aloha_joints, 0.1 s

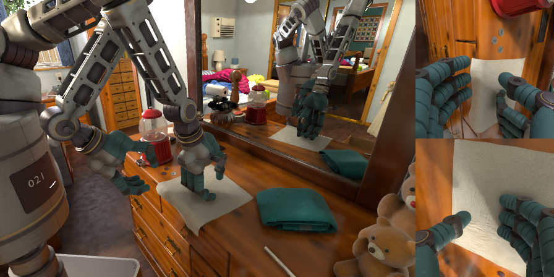R joints -23 65 -6 99 140 -5 9, 708 168 41, 25 28 -93, -61 -70 -37, 55, tips 0 -43 232, 37 40 235, 0 41 234, -37 40 234. L joints -6 65 21 139 -106 81 -2, 458 146 91, 39 52 -76, 54 55 64, 55, tips 0 43 232, 37 -40 235, 0 -40 235, -37 -40 235. Torso joints 226. Camera 748 -547 562, -7 90 -42, 100 7 -1
[-0.097, 1.138, 0.359, 2.418, -1.848, 1.410, -0.039, 0.27, 0.000, 0.043, 0.232, 0.037, -0.040, 0.235, 0.000, -0.040, 0.235, -0.037, -0.040, 0.235, -0.400, 1.130, -0.098, 1.723, 2.445, -0.091, 0.160, 0.27, 0.000, -0.043, 0.232, 0.037, 0.040, 0.235, 0.000, 0.041, 0.234, -0.037, 0.040, 0.234, 0.226]

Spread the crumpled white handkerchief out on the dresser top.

[-0.097, 1.138, 0.359, 2.416, -1.847, 1.410, -0.040, 0.28, 0.000, 0.044, 0.232, 0.037, -0.041, 0.235, 0.000, -0.041, 0.235, -0.037, -0.041, 0.235, -0.341, 1.159, -0.011, 1.654, 2.405, -0.149, 0.103, 0.30, 0.000, -0.044, 0.232, 0.037, 0.045, 0.236, 0.000, 0.044, 0.235, -0.037, 0.041, 0.234, 0.226]
